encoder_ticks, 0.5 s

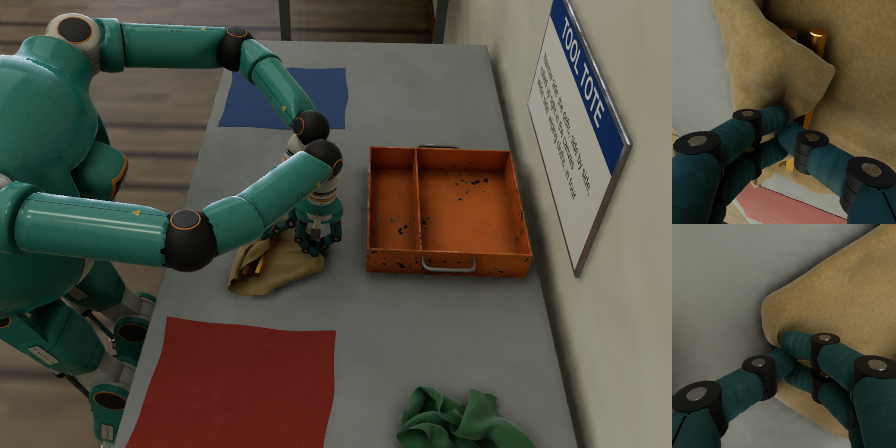R joints 100 31 -76 66 91 -85 -124, 559 -25 39, -5 3 -100, -100 0 5, 0, tips 0 -2 144, 12 6 146, -12 7 146. L joints 89 42 -70 82 -68 79 49, 455 14 39, -38 -38 -84, 93 -16 -34, 0, tips 0 5 146, 12 -5 148, -12 -4 147. Torso joints 441. Base. Camera 633 -927 1022, -3 70 -71, 100 4 0
3187,2400,1180,2804,3088,1086,637,0,0,-2,144,12,6,146,-12,7,146,3063,2524,1250,2979,1279,2942,2601,0,0,5,146,12,-5,148,-12,-4,147,441,0,0,2048

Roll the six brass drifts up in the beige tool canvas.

3179,2389,1160,2812,3046,1108,658,0,0,25,125,12,-17,133,-12,-15,134,3063,2524,1250,2978,1279,2943,2600,0,0,-13,137,12,10,140,-12,8,141,441,0,0,2048
